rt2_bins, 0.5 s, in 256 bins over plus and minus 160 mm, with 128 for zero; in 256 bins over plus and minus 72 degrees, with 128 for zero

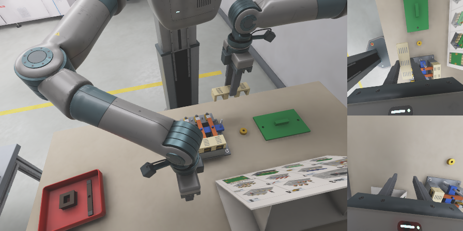R 666 -262 93, 0 0 -100, -99 17 0, 56. L 423 17 180, -1 1 -100, 98 -17 -1, 37. Base. Camera 851 -314 676, -61 15 -78, 34 94 -9

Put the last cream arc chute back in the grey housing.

0 128 128 128 128 128 128 143 128 45 125 128 128 128 204 128 128 128
